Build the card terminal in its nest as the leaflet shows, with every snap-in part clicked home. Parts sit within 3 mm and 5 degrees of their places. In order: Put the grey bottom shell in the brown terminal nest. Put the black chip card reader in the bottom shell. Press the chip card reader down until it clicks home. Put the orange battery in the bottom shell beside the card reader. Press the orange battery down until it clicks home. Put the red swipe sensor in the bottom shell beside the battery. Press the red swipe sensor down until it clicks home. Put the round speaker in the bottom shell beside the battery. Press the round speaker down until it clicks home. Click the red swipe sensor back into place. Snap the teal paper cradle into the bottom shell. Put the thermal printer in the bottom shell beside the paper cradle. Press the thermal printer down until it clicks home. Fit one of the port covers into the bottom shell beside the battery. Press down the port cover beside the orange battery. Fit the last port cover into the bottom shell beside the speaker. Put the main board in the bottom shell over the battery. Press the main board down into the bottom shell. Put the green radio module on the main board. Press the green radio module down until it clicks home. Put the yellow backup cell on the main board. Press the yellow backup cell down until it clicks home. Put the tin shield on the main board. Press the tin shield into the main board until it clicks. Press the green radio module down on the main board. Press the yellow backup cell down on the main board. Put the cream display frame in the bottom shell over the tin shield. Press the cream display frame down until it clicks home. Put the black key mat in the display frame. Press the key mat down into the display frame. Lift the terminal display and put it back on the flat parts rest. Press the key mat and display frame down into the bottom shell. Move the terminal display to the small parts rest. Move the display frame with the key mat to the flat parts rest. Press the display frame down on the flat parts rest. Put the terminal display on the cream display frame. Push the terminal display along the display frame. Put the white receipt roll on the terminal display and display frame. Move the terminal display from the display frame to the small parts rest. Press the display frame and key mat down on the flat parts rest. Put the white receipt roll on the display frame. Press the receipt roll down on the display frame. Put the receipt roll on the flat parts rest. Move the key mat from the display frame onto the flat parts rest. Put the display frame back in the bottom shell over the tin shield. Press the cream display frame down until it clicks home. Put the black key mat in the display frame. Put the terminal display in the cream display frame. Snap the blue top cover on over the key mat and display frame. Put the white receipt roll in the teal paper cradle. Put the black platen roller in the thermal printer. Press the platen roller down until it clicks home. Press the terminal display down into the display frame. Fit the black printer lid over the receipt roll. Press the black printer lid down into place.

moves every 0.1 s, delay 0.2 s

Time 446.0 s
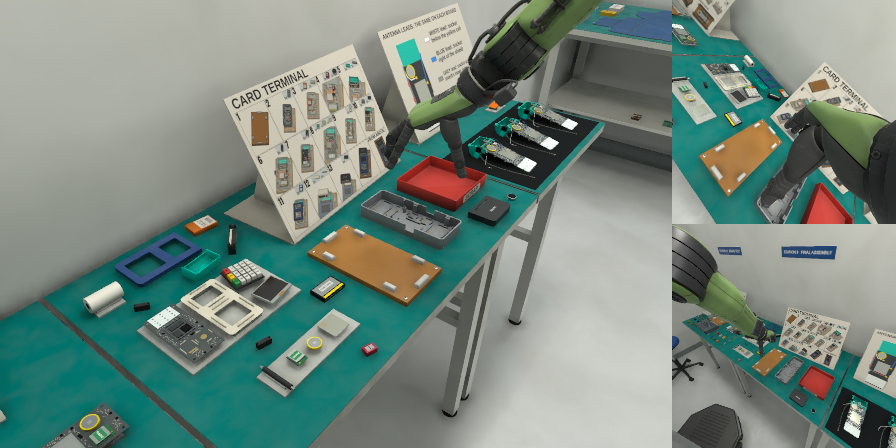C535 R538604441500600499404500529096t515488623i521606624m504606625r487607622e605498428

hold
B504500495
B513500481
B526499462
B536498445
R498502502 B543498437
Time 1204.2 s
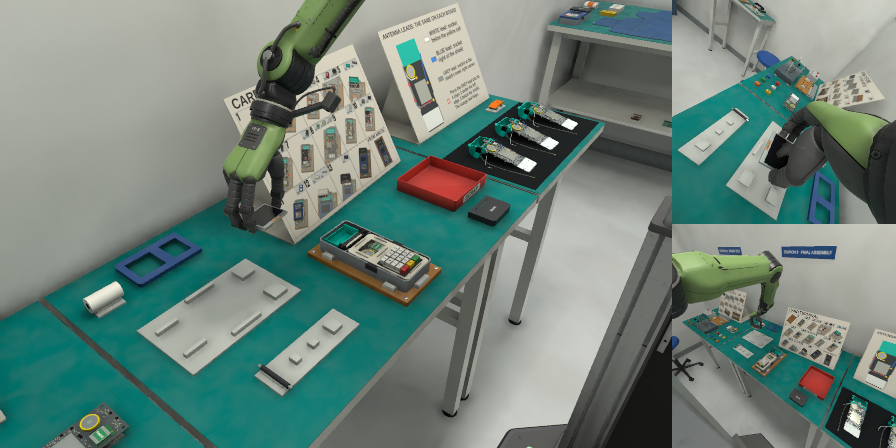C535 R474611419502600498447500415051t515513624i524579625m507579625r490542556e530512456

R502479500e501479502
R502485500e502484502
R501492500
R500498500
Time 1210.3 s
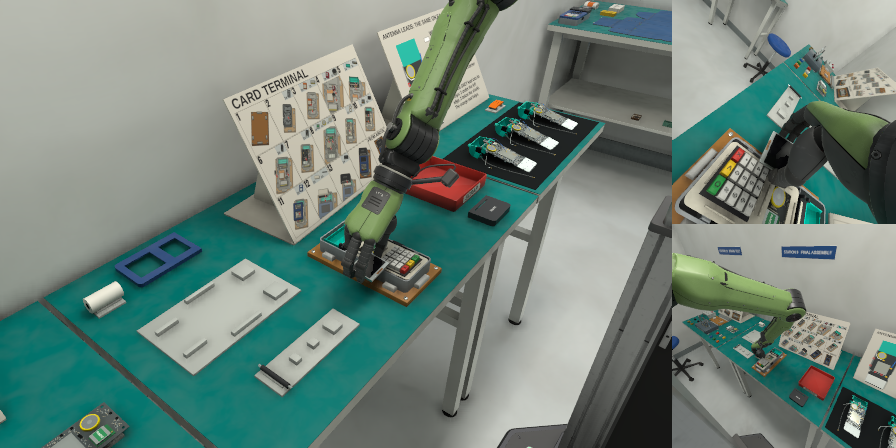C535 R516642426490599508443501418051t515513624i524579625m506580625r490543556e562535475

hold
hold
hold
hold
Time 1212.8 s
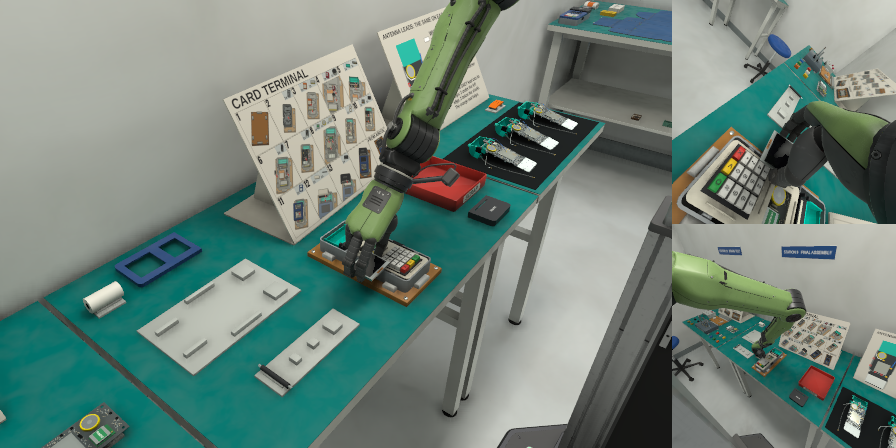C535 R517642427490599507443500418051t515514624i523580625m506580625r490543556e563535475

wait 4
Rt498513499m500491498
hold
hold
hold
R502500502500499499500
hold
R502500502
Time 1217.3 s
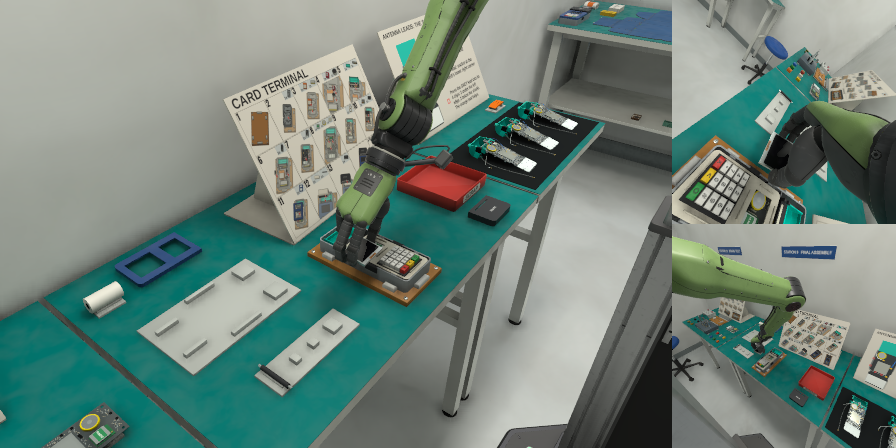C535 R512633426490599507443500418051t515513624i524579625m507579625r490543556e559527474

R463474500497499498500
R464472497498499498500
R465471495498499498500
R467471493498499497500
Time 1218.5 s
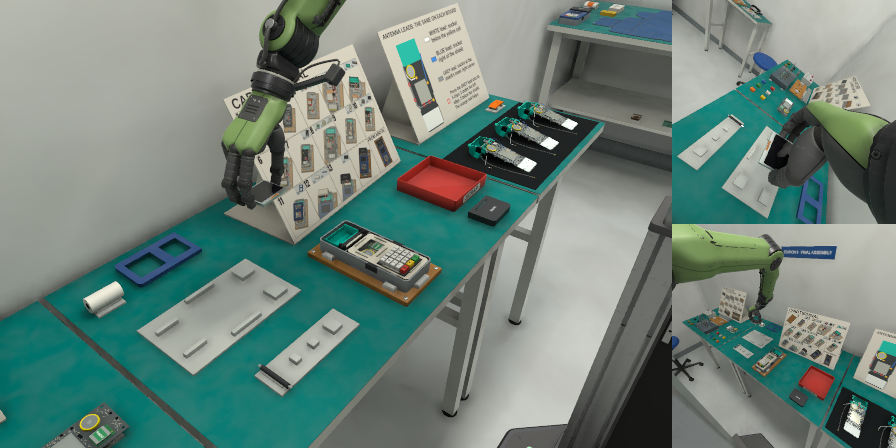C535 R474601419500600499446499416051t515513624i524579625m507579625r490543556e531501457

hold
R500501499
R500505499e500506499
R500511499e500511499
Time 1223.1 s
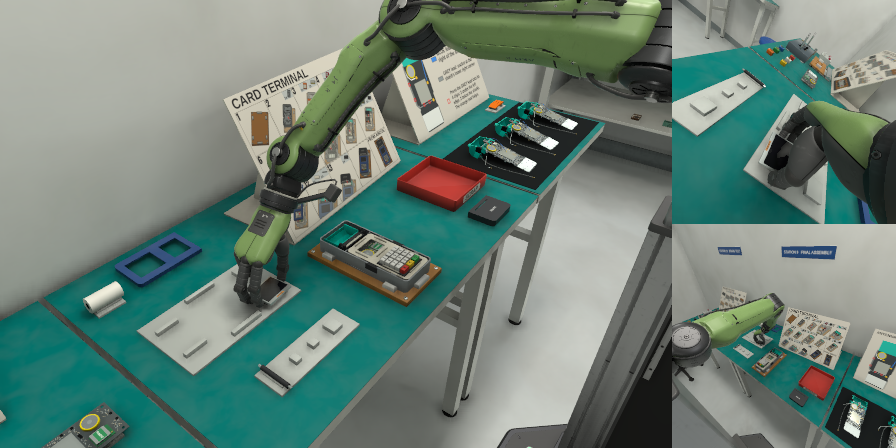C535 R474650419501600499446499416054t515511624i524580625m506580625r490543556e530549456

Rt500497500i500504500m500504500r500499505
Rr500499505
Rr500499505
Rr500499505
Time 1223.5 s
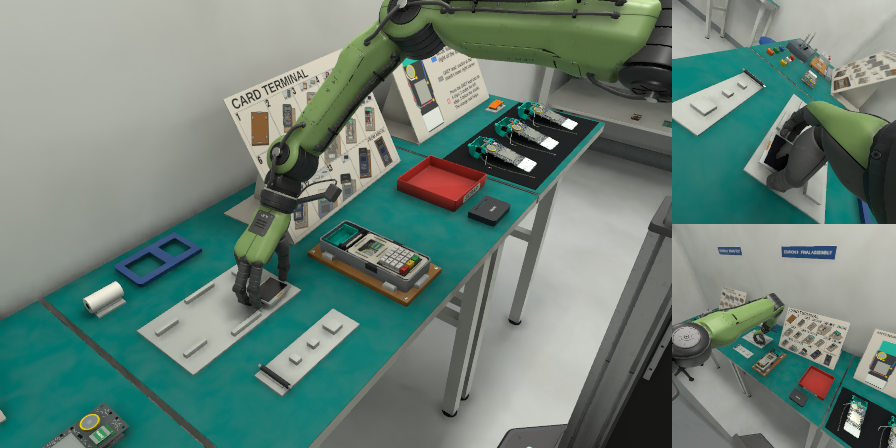C535 R474650419501600499446499416063t515507624i524586625m506586625r490542559e530549456

R500500500r500499504
hold
hold
R500498500
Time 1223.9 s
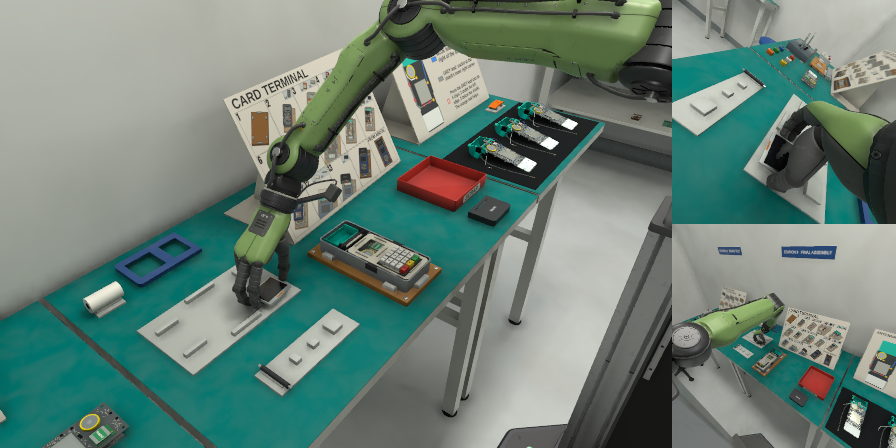C535 R474650419501600499446499416064t515507624i524586625m506586625r490541565e530549456

R500492500e500492500
R500484500e500484500
R501479500e500479500
R501480500e500480500
R501487500
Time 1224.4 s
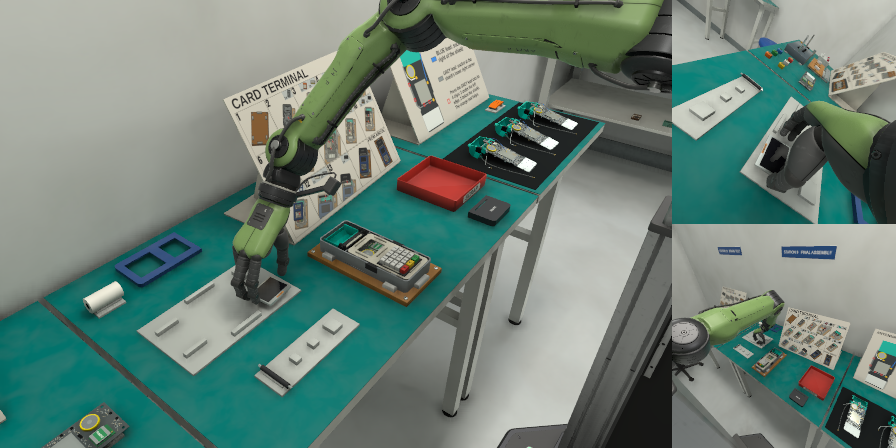C535 R474646419501600499446499416064t515507624i524586625m506586625r490541566e530546456

hold
hold
hold
hold
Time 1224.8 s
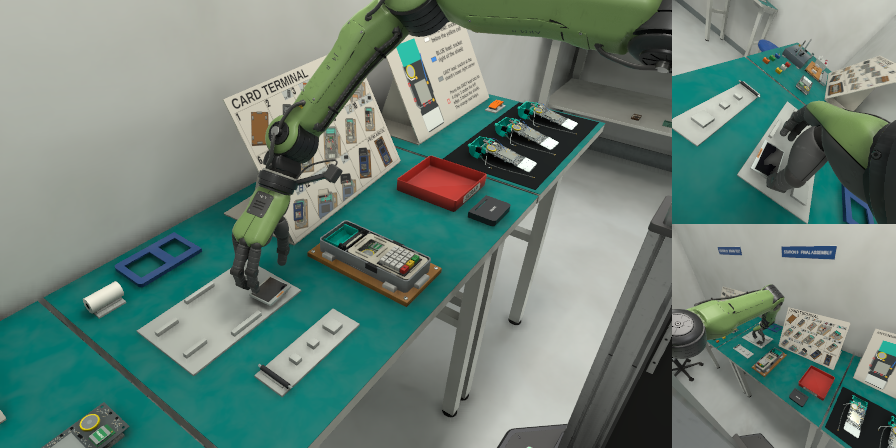C535 R474641419501600499446499416064t515507624i524586625m506586625r490541566e530540456

hold
Ri500501500
Rt500496501i498506501m499489498
Rt500489500i495513500m499467480
Rt500484499i494513499m500461461
Rt500486498i494512498m501474459
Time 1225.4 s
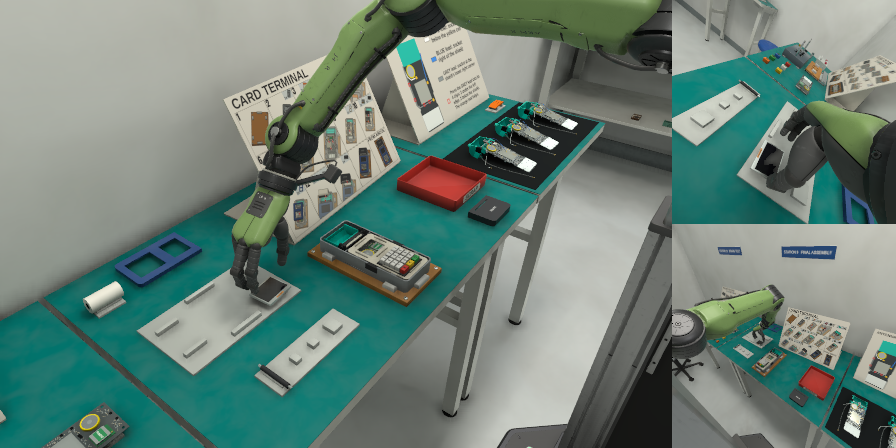C535 R474641419501600499446499416065t515506625i523588626m506583625r490541566e530540456

hold
Rm501497490
Rm500500494
hold
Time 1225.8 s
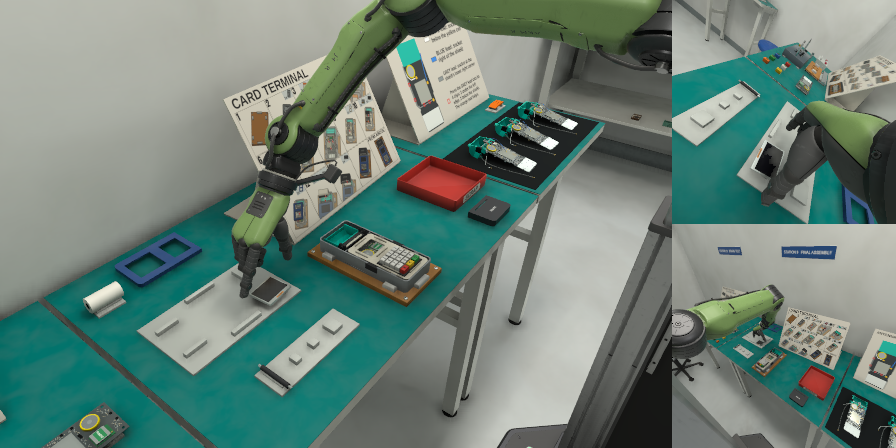C535 R474641419501600499446499416071t515489623i516605624m506544580r490541566e530540456

R500498500
R500493500e500494500
R500486500e500486500
R501479500e500480499
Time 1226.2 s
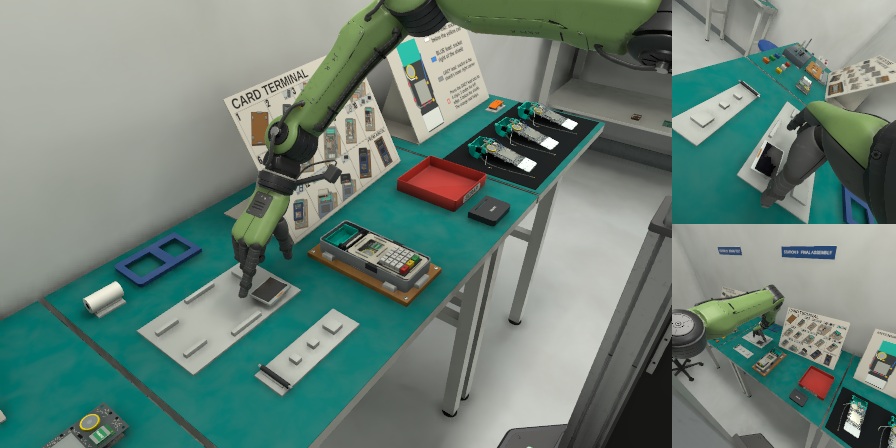C535 R474641419501600499446499416071t515488623i515605624m506544574r490541566e530540456

R501474500e499476499
R501469500e498474498
R501472500e499475498
R502474500e499476499
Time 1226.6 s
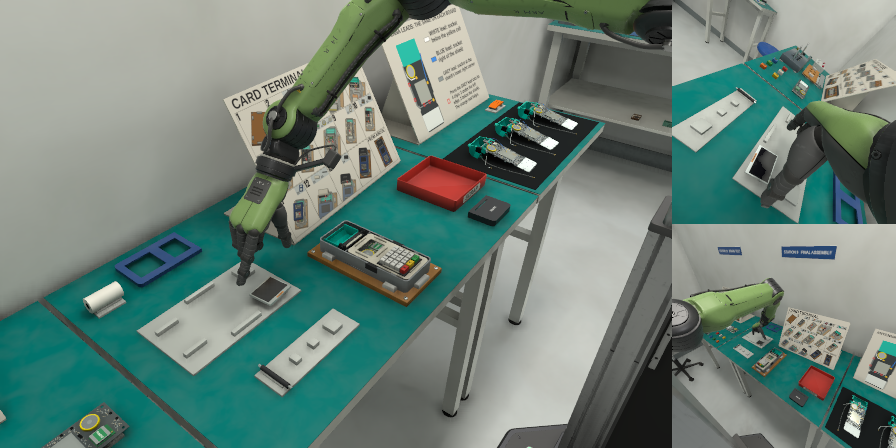C535 R474633419501600499446499416071t515488623i515605624m506544574r490541566e530533456

R503475500e500477500
R503474500e500477500
R502474500e500477500
R502473501e500476500
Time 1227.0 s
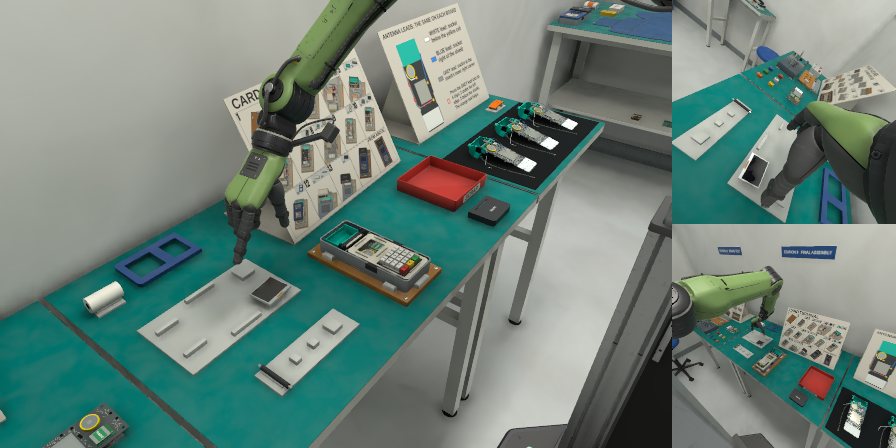C535 R474623419502600498446499416071t515488623i515605624m506544574r490541566e530522455

R502474501e500477499
R502477500e500477500
R503483500e501480502
R502490500
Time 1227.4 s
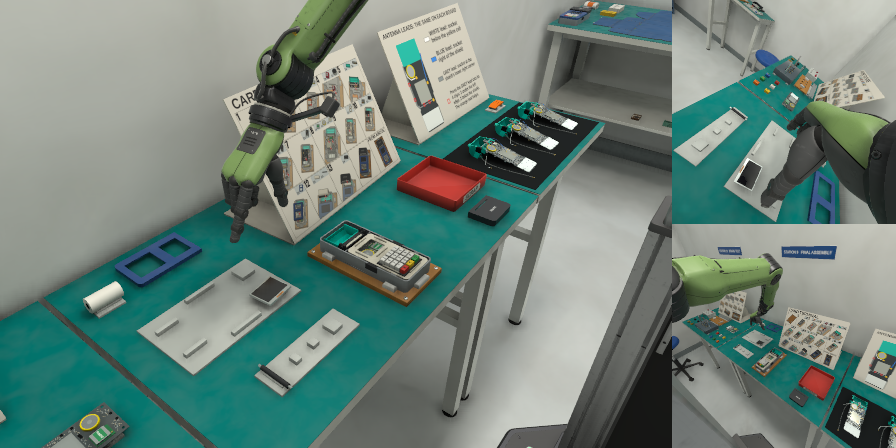C535 R474613419502600498447499415071t515488623i515605624m506544574r490541566e530512455

R501497500
hold
hold
hold
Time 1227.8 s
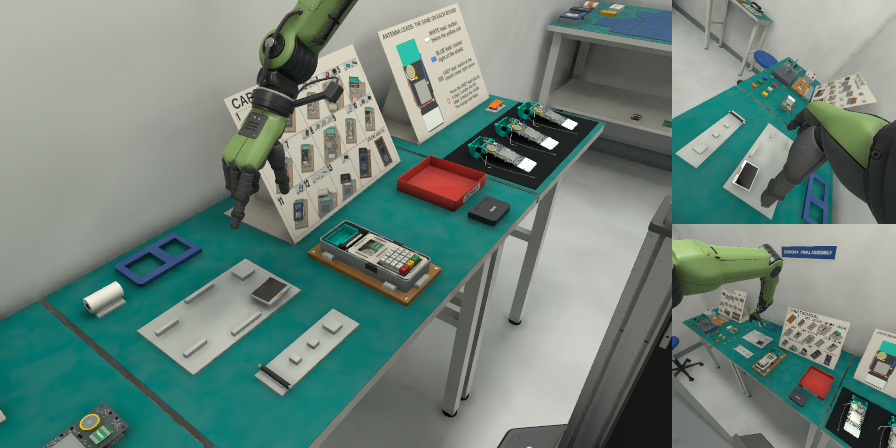C535 R474608419500600499446499416071t515488623i515605624m506544574r490541566e530507456

R502504502500503500500t500503501i500499501
R505509504500507500500t500507502i500497501
R509516506500512500500t500513503i500491503m500500498r500500499
R510519508500515500500t500503501i499494502m500499500r500500501
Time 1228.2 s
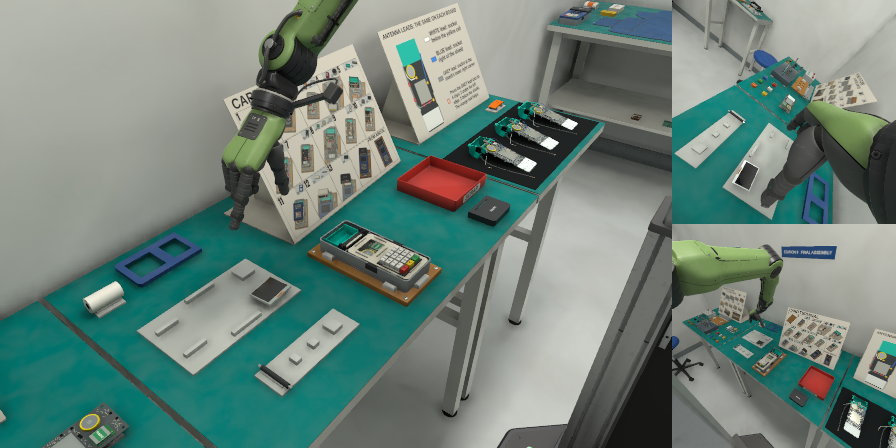C535 R474609419500600499445499417071t515488623i515605624m506544574r490541566e530507456

R512521509500517500500t500504501i500492502m500500499r500500499
R513520509500517500500t500500499i500499499m500500501r500500501
R515519509500517500500t500500499i500501499
R516517508500517500500t500503499i500500498
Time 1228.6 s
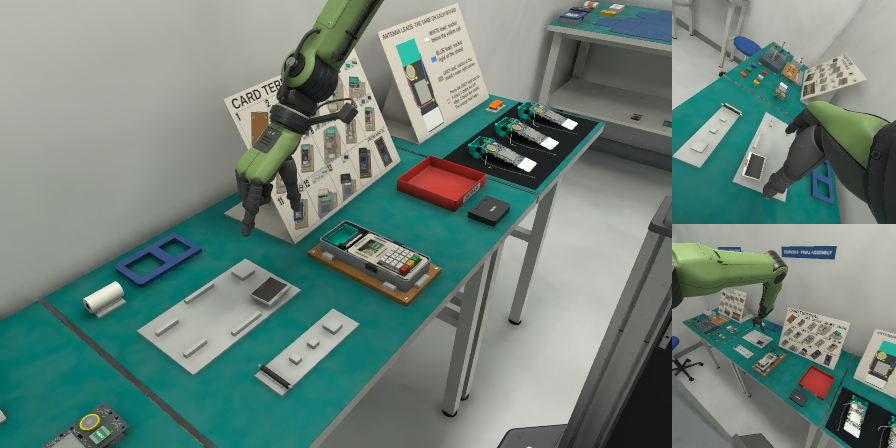C535 R478616422500600499429499429058t515496625i515596627m506543574r490541566e534512461

R517517508501517500500t500502499i500497498
R518516507501517501500t500503499
R519515507500516500500t500503500
R519513506500516500500t500506500i500497500
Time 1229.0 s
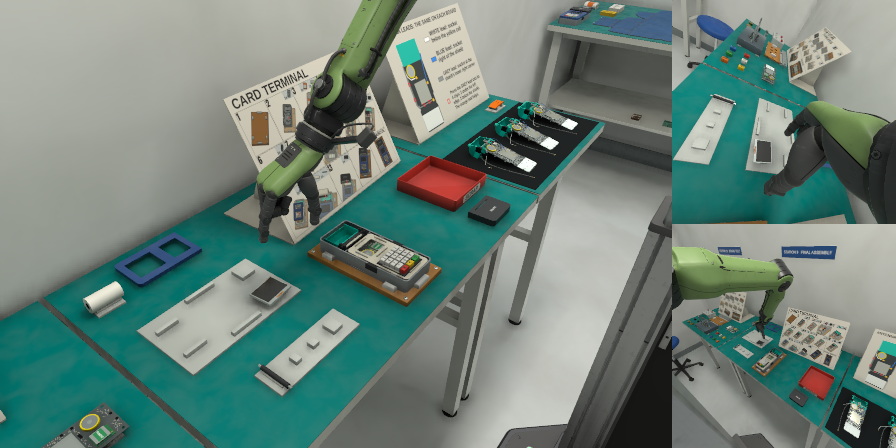C535 R484624425500600499414500449052t515500625i515591626m506544574r490541566e540518465

R520512506501517500500t500502500i500501500
R522511506501517500500i500501500
R523511506501517500500
R524510506501517500500
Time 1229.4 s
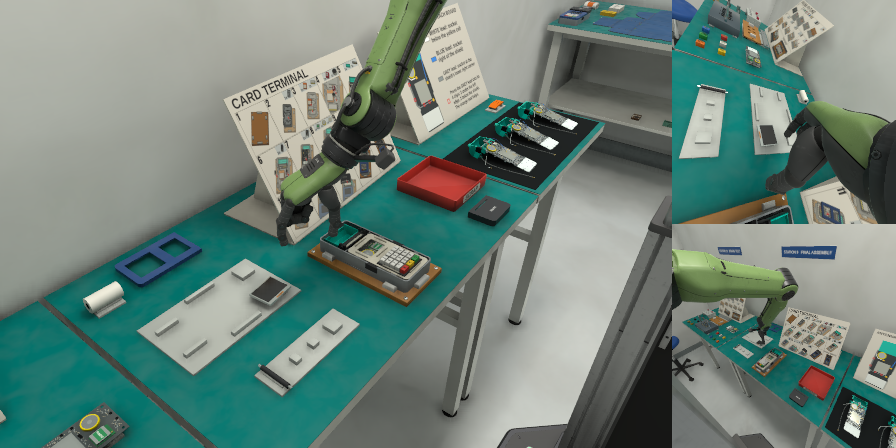C535 R492630428500600499404499471046t515505624i515589625m506544574r490541566e546524469

R525508506501517499500
R525506506501516499500
R526505505501516499500
R526505504501517500500
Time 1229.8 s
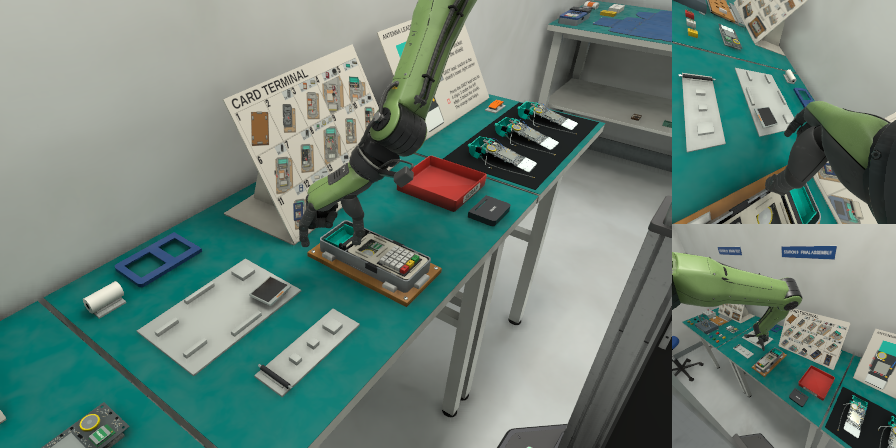C535 R501634430500600501400500495048t515504624i515590625m506544574r490541566e553530473

R528504504502517500500
R529503504502517499500
R530502504502516499500
R530501503502516499500
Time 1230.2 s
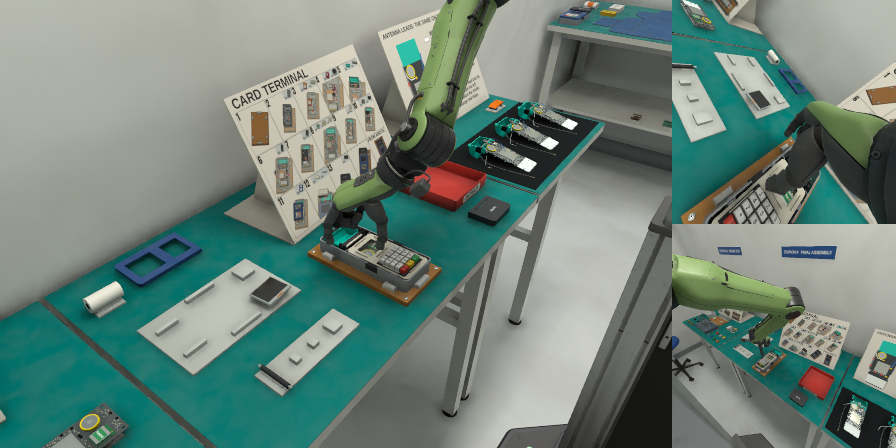C535 R511636432501600502402500520048t515504624i515590625m506544574r490541566e560535475

R531500502503517499500
R531498501503516499500
R526498500502513499500
R520498500501510499500
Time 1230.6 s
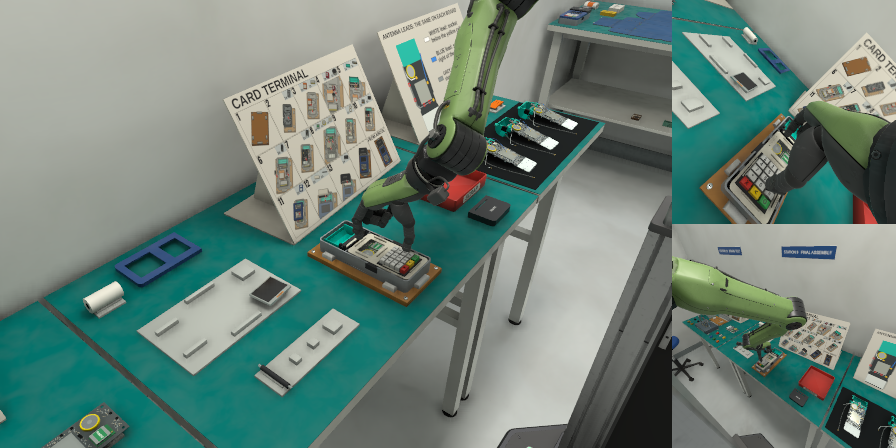C535 R523636433503600505410501543048t515504624i515590625m506544574r490541566e568541476

R511500500501505499500
hold
hold
hold
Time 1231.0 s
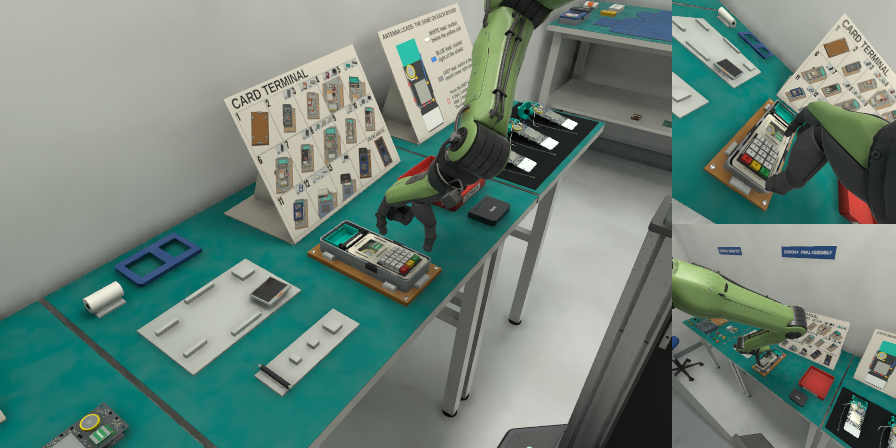C535 R531635434505600506417500555048t515504624i515590625m506544574r490541566e574545476

R499500501499500501500
R498500502498500501500
R498500503497500501500
R498500503497500501500
